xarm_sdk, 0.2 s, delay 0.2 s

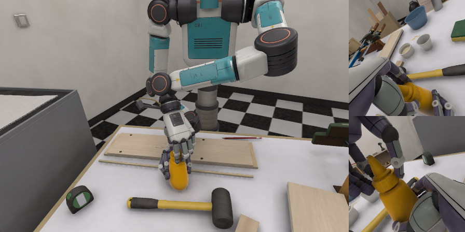R 471 -67 60, 82 38 -42, 42 -91 1, 55, tips 15 12 122, 20 82 124, 4 82 123, -12 84 120, -28 80 106. L 475 -67 140, 1 0 -100, -83 -56 0, 35, tips 16 -20 122, 22 -69 123, 4 -70 122, -13 -63 120, -28 -66 108. Camera 933 45 555, -84 -20 -50, -20 98 -5
right.set_servo_cartesian([470.7, -66.7, 59.6, 179.3, -64.9, 25.4])
right.set_gripper_position(504)
right.move_thumb(15.3, 11.9, 122.5)
right.move_index(20.0, 81.9, 123.5)
right.move_middle(4.1, 82.2, 123.1)
right.move_ring(-12.2, 83.8, 119.8)
right.move_little(-28.0, 79.9, 106.4)
left.set_servo_cartesian([474.8, -66.9, 139.6, -179.8, -0.2, -55.7])
left.set_gripper_position(318)
left.move_thumb(16.4, -19.8, 122.1)
left.move_index(21.7, -69.1, 123.2)
left.move_middle(3.5, -70.2, 122.1)
left.move_ring(-12.6, -63.3, 119.6)
left.move_little(-27.5, -65.7, 107.7)

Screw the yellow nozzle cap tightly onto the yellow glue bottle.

right.set_servo_cartesian([471.2, -66.9, 59.2, 179.6, -65.0, 25.0])
right.set_gripper_position(368)
right.move_thumb(14.7, 35.6, 117.5)
right.move_index(19.3, 73.3, 123.6)
right.move_middle(4.1, 71.8, 121.8)
right.move_ring(-12.5, 79.8, 119.7)
left.set_servo_cartesian([473.3, -68.4, 137.4, -180.1, 0.0, -105.7])
left.set_gripper_position(182)
left.move_thumb(17.1, -43.8, 115.1)
left.move_index(20.2, -52.5, 119.2)
left.move_middle(4.5, -62.2, 119.1)
left.move_little(-27.5, -65.9, 107.7)
